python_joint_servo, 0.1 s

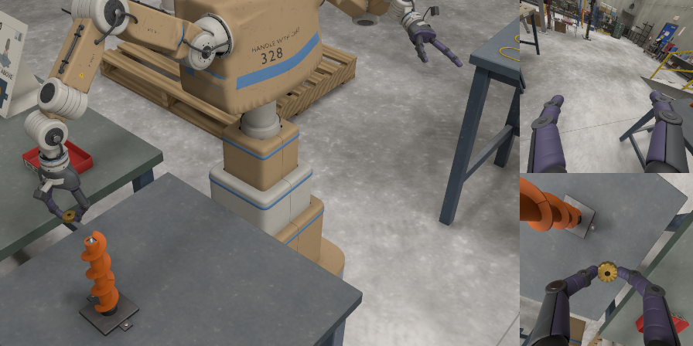R joints 6 132 -78 87 -20 44 -121, 61 -723 210, 0 0 -100, -91 -42 0, 24, tips 0 -19 145, 0 22 146. L joints -5 50 27 143 -56 -21 -163, 421 295 298, 86 -42 -29, -31 -88 36, 126, tips 0 75 146, 0 -74 147. Torso joints 504. Base. Camera 1056 -1205 1162, -51 58 -63, 75 66 -1
right.servo_j([0.104, 2.298, -1.362, 1.518, -0.341, 0.773, -2.104])
right.gripper.move(0.024)
right.move_thumb(0.000, -0.019, 0.145)
right.move_index(0.000, 0.022, 0.146)
left.servo_j([-0.083, 0.873, 0.469, 2.488, -0.985, -0.362, -2.851])
left.gripper.move(0.126)
left.move_thumb(0.000, 0.075, 0.146)
left.move_index(0.000, -0.074, 0.147)
torso.move(0.504)
base.move(0.000, 0.000, 0.000)

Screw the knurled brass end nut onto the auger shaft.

right.servo_j([-0.002, 2.340, -1.298, 1.468, -0.277, 0.868, -2.286])
right.gripper.move(0.010)
right.move_thumb(0.000, 0.005, 0.135)
right.move_index(0.000, -0.013, 0.129)
left.servo_j([-0.084, 0.873, 0.470, 2.488, -0.985, -0.360, -2.852])
